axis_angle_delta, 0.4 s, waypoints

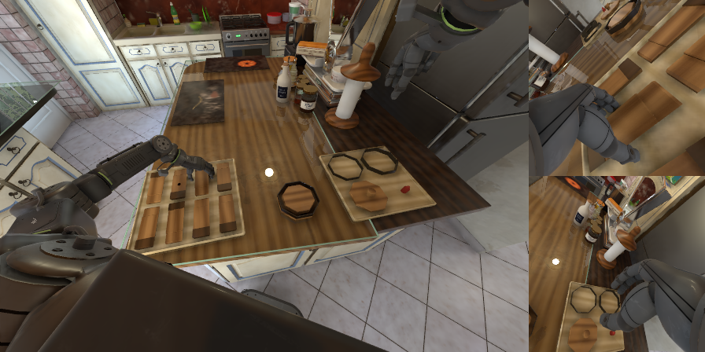R 557 -115 434, 0 0 -100, 100 0 0, 39, tips 13 13 104, 20 66 105, 5 65 105, -8 34 56, -18 32 50. L 475 411 19, 0 0 -100, -49 87 0, 68, tips 13 1 105, 18 -80 105, 3 -80 105, -10 -80 102, -23 -80 90. Base. Head 18 52. Camera 126 25 611, 58 19 -79, 31 -95 0

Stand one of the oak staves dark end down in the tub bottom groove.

right position: 0.0 0.0 0.0; rotation: 0.44 -0.88 0.18 0.1; gripper: 4.0; thumb: 0.0 0.0 0.0; index: 0.0 0.0 0.0; middle: 0.0 0.0 0.0; ring: 0.0 0.0 0.0; little: 0.0 0.0 0.0
left position: 0.0 0.0 -0.1; rotation: 0.10 -0.60 0.80 0.3; gripper: 5.9; thumb: 0.0 -0.5 0.0; index: 0.0 0.5 0.0; middle: 0.0 0.5 0.0; ring: 0.0 0.5 0.0; little: 0.0 0.6 0.2
base: 0.0 0.0 0.0
head: -0.1 -0.1
